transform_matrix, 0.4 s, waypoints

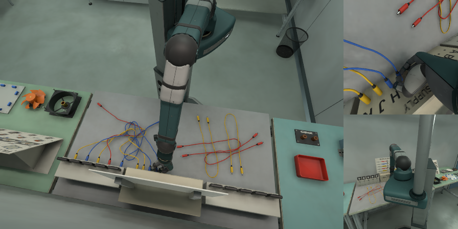R 332 -552 45, -20 -74 -64, 58 44 -69, 1, tips 19 34 107, 19 55 110, 7 45 63. Base. Camera 490 -578 943, -33 30 -90, 70 72 -1
matrix: -0.789 0.580 -0.202 0.332 0.511 0.436 -0.741 -0.552 -0.342 -0.688 -0.640 0.045; gripper: 0.001; thumb: 0.019 0.034 0.107; index: 0.019 0.055 0.110; middle: 0.007 0.045 0.063
base: 0.000 0.000 0.000

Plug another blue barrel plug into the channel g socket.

matrix: -0.788 0.580 -0.205 0.332 0.511 0.433 -0.743 -0.552 -0.342 -0.690 -0.638 0.046; gripper: 0.011; thumb: 0.019 0.027 0.107; index: 0.018 0.064 0.109; middle: 0.007 0.044 0.066
